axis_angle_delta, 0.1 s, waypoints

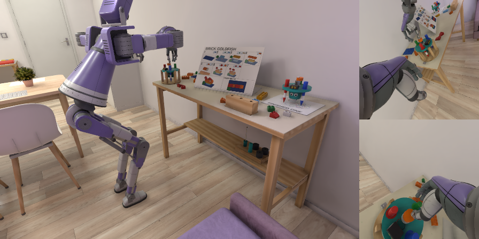R 570 136 927, 0 0 -100, 95 31 0, 36, tips 15 21 123, 24 72 125, 6 72 125, -10 40 66. L 390 383 924, 1 0 -100, -75 66 0, 39, tips 15 -20 124, 24 -74 125, 7 -74 125, -10 -40 66. Base. Camera -316 -1212 1168, 51 75 -43, 81 -59 -6

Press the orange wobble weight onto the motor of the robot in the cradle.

right position: 0.2 -0.1 -1.4; rotation: -0.56 -0.80 -0.23 0.6; gripper: 4.2; thumb: 0.0 -0.4 0.1; index: -0.1 0.5 0.0; middle: 0.0 0.4 0.0; ring: 0.0 0.0 -0.1
left position: 0.2 0.0 -0.1; rotation: -0.37 0.16 -0.92 0.7; gripper: 3.9; thumb: 0.0 0.1 0.0; index: 0.0 0.0 0.0; middle: 0.0 0.0 0.0; ring: 0.0 0.0 -0.1
base: 0.0 0.0 0.0
